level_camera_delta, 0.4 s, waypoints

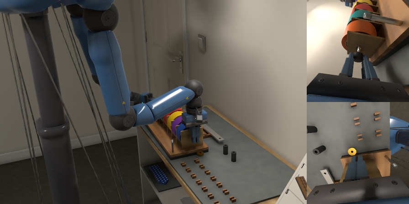R 126 724 1381, 0 100 0, -95 0 -31, 5. L -6 728 1785, 79 0 -61, 0 100 0, 24. Base. Camera 814, -2 37 93, 100 7 0

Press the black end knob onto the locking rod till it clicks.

R500500500500500500503 L502499495501499500476 B500500500
